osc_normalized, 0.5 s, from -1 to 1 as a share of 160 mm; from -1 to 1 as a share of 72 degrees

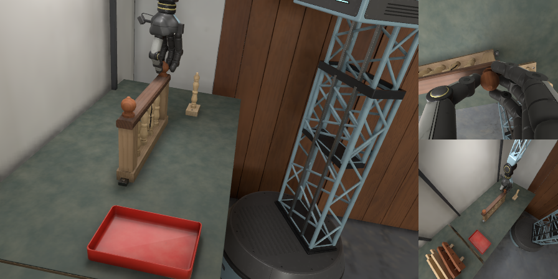R 607 -135 235, 0 0 -100, -62 -79 0, 31, tips 0 -25 175, 30 14 174, 0 29 178, -30 14 174. Camera 773 954 571, -28 -83 -49, -96 25 13

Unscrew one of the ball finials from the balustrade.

[-0.001, 0.001, 0.002, 0.002, 0.004, 0.789, 0.80, 0.000, -0.046, 0.036, 0.000, 0.018, 0.018, 0.000, 0.015, 0.013, 0.000, 0.018, 0.018]
